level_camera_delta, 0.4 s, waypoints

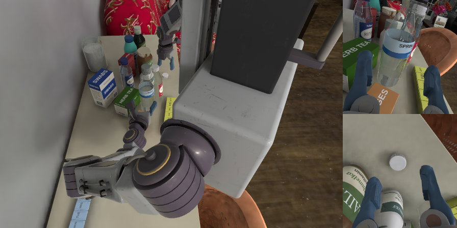R -24 713 928, 0 100 0, 89 0 -45, 54. L -106 660 615, 8 7 99, 100 0 -8, 72. Base. Camera 1536, 0 76 65, 100 0 0

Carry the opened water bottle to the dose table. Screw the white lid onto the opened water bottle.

R495557501 L504510593 B500500500
